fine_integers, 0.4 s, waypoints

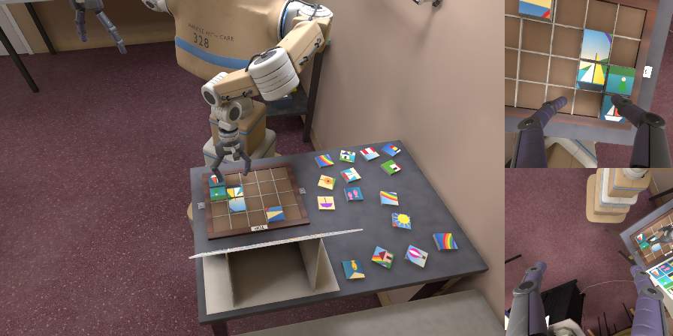R 352 -212 434, 0 0 -100, 0 100 0, 126, tips 0 -74 146, 0 74 147. L 333 168 55, 17 12 -98, 76 -65 5, 68, tips 0 43 146, 0 -42 147. Base. Camera 893 550 860, -58 -32 -75, -47 88 -1
35154,-21165,43386,-7,-31403,-48,12610,0,-7438,14612,0,7363,14674,33282,16815,5523,-28015,-12897,-3219,6788,0,4259,14632,0,-4189,14704,0,0,0

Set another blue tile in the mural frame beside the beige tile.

35154,-21010,43418,-7,-31415,-19,12610,0,-7436,14613,0,7360,14675,29277,29068,5785,-24492,-18256,-2283,6803,0,4307,14630,0,-4259,14702,-8,21,-5
